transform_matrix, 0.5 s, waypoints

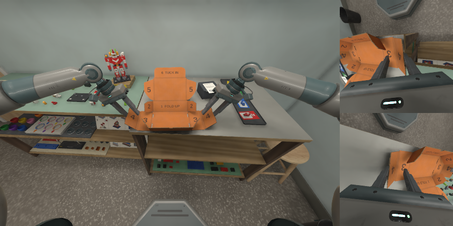R 569 -211 59, 0 41 -91, -1 91 41, 52. L 564 203 59, 1 -41 -91, -1 91 -41, 53. Base. Head 0 45. Camera 136 0 498, 71 0 -71, 0 -100 0
right matrix: -1.000 -0.012 -0.005 0.569 -0.013 0.913 0.407 -0.211 0.000 0.407 -0.913 0.059; gripper: 0.052
left matrix: -1.000 -0.015 0.006 0.564 -0.016 0.913 -0.407 0.203 0.001 -0.407 -0.914 0.059; gripper: 0.053
base: 0.000 0.000 0.000
head: 0.001 0.784

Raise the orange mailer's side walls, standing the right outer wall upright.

right matrix: -1.000 -0.012 -0.006 0.570 -0.013 0.914 0.406 -0.209 0.001 0.406 -0.914 0.062; gripper: 0.000
left matrix: -1.000 -0.016 0.004 0.564 -0.016 0.914 -0.406 0.201 0.003 -0.406 -0.914 0.062; gripper: 0.000
